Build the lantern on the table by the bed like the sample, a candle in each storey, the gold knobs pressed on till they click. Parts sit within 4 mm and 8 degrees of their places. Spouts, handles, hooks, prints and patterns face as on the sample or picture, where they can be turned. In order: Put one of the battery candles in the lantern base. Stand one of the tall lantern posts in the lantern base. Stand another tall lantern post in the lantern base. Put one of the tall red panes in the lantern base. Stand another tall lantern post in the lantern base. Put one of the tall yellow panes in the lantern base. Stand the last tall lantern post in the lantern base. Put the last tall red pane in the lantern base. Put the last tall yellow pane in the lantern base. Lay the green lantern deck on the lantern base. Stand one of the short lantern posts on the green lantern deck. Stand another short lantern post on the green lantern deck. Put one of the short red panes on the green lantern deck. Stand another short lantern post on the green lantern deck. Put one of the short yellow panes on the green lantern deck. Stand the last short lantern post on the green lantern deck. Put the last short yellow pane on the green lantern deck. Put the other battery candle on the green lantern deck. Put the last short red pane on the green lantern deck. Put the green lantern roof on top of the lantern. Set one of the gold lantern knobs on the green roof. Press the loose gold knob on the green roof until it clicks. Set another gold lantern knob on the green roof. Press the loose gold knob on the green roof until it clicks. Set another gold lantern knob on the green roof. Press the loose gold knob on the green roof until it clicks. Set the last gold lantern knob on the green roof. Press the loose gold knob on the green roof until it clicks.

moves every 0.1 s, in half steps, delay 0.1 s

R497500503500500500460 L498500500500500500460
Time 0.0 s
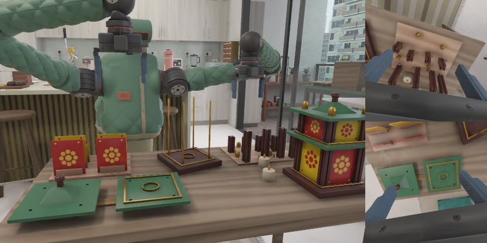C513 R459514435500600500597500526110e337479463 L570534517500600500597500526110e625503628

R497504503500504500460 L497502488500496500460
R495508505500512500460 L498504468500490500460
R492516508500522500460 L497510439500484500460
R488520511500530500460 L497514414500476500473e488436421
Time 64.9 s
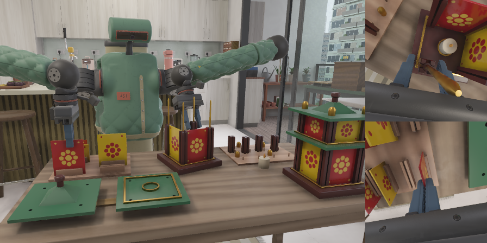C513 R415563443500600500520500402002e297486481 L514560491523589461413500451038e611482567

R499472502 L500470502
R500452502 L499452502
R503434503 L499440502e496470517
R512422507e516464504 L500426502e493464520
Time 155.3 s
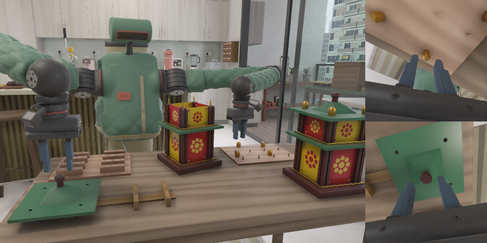C513 R427563398500600500402500480040e326476469 L562577514500600500412500452029e627515622

hold
R498514500
R498526500
R499532502
R499530502
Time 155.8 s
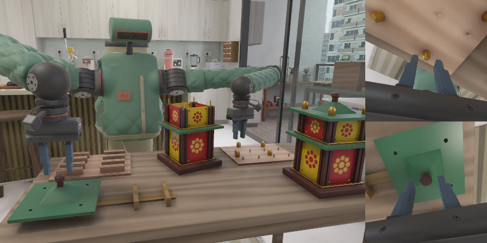C513 R427567398500600500402500480040e327478468 L562577514500600500412500452029e627515622

R497526503
R496518501
R498510500
hold
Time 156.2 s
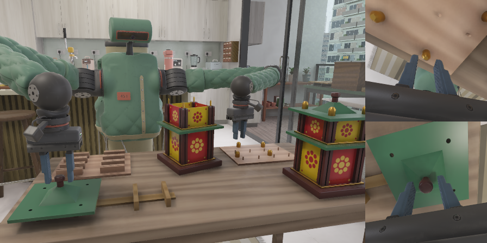C513 R427571398500600500402500480040e327479467 L562577514500600500412500452029e627515622

hold
hold
R497500503500500500460
Re513498495
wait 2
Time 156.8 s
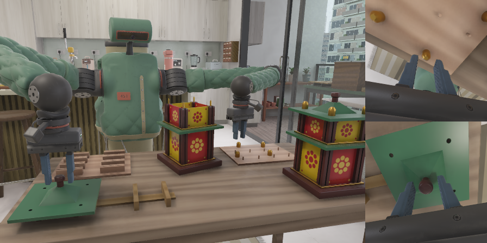C513 R427571398499600500402499480024e327479467 L562577514500600500412500452029e627515622

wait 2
R498500500
R498498500
R498488500
R499472502
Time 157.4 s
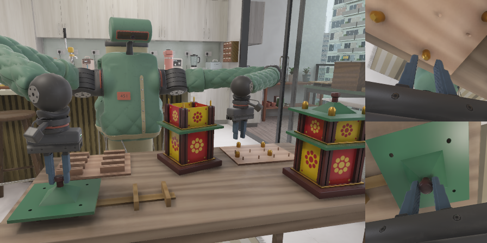C513 R427570398499600500402499480022e327478467 L562577514500600500412500452029e627515622

R501450506
R507426511
R518410520500498500500e515462511
R531404531500496500500e523456511
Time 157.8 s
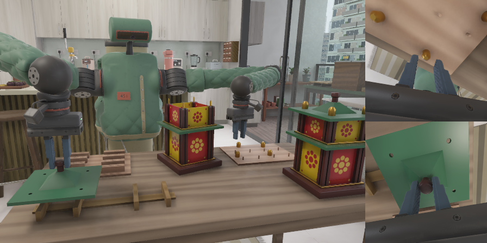C513 R429557400500600500402500480022e327473470 L562577514500600500412500452029e627515622

R541410541500494500500e527458510
R550418549500494500500e533460508
R556430556502494500500e536464505
R561436561500494500500e540466504
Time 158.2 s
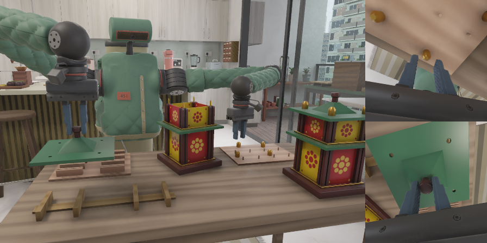C513 R440539410499600500403499475022e331463473 L562577514500600500412500452029e627515622

R564444566500492498500e544466503
R567450568500492498500
R570454571502492500500
R572458572500492500500
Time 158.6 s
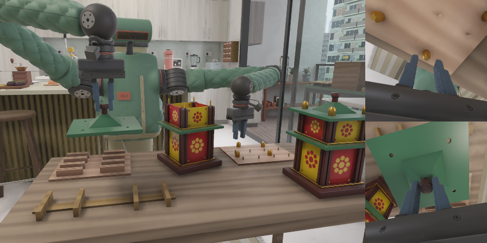C513 R454528423500600500405500470022e339456474 L562577514500600500412500452029e627515622

R574462572500492500500e561470503
R572462572500492500500e563470504
R570462573500492500500e563472504
R572460572500492498500e565472504
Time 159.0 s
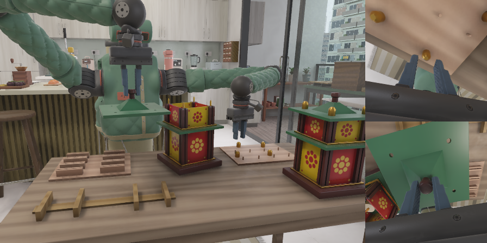C513 R470520438499600500407499464022e350449476 L563577514500600500412500452029e627515622

R570462571500492498500e567474503
R572462572502492500500e569476505
R572466572500492500500e574478508
R575470574500492500500e575480510
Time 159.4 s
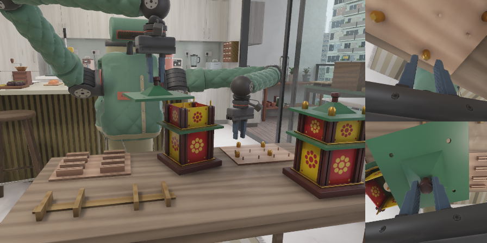C513 R486512453500600500409500459022e362443478 L562577514500600500412500452029e627515622

R575474576500492500500e577482509
R575482576500492498500e581484508
R569498569500492498500e576492505
R559520561500492500500e572502500
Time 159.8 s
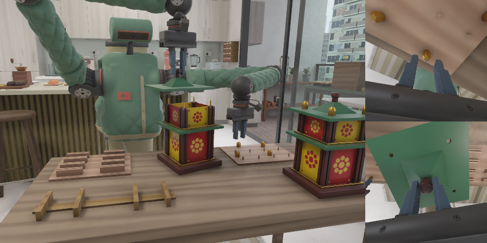C513 R502509468500600499411500454022e376438481 L562577514500600500412500452029e627515622

R540534543e556510494
R520536522e535512491 L498500500
R504524507e518512491
R497512503e513510495
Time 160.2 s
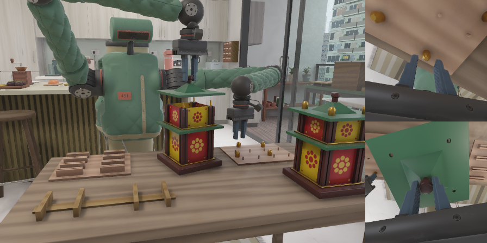C513 R508515474500600500412499452022e383440480 L563577514500600500412500452029e627515621

R497502503500498498500e510506498
hold
R498498500500500500500
R496506501 L498508500
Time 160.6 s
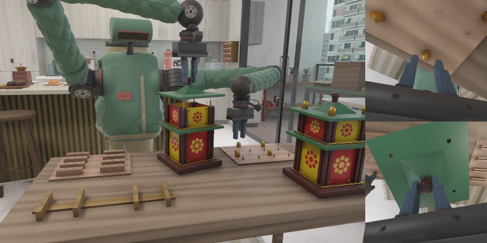C513 R508516474500600500413500451022e383440480 L563577514500600500412500452029e627515622

R496518501 L498520500
R497526503 L498530500
R499528502 L499534502
R499524502 L499530502
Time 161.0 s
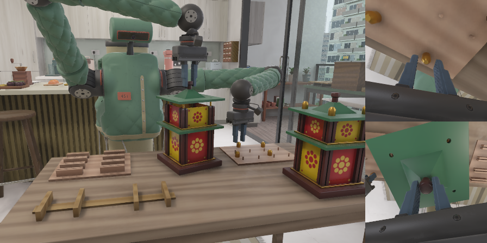C513 R508520474500600500412500452022e383441479 L563582514500600500412500452029e627516621

R497522503 L499522502
R497514503500500500500 L498512500
L498506500
hold
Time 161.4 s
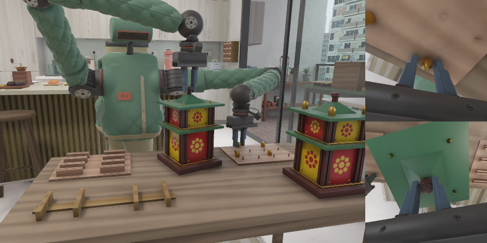C513 R508524474500600500413500452022e384442478 L563585514500600500412500452029e628517621

R496500501
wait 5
R496500501500500500518 L499500502500500500471
hold
hold
